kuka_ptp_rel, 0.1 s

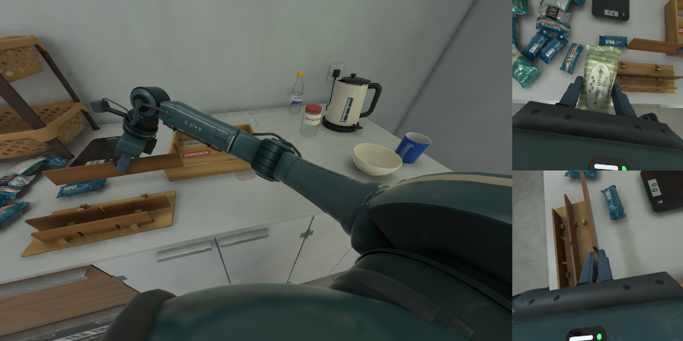R joints 72 3 -52 64 -108 76 -26, 590 95 1046, 18 62 -77, 96 -27 1, 5. L joints 78 75 -57 96 -88 76 -5, 529 398 1122, 54 -25 -81, -42 -91 0, 52. Torso joints 413. Base. Head -30 42. Camera 102 -42 1347, 64 -37 -67, -50 -87 0

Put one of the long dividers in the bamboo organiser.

R: PTP_REL {A1 0.26, A2 2.62, A3 1.04, A4 0.70, A5 1.59, A6 1.38, A7 -1.59}
R: GRIP(0.0)
L: GRIP(50.6)
